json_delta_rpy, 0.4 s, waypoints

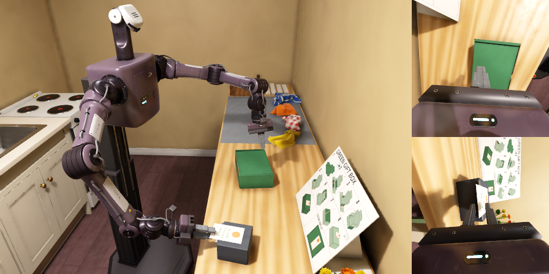R 525 -329 79, 88 39 -26, 27 1 96, 22. L 619 169 190, 18 -10 -98, -93 -34 -14, 0. Base. Camera 805 -1075 870, -32 84 -45, 94 33 -4

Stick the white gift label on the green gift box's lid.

{"right": {"position": {"x": 0.7, "y": 0.3, "z": 6.2}, "rotation": {"roll": -0.1, "pitch": 0.1, "yaw": -0.1}}, "left": {"position": {"x": -0.4, "y": -0.2, "z": 0.2}}, "base": {"forward": -0.1, "left": 0.1, "turn_left": 0.0}}
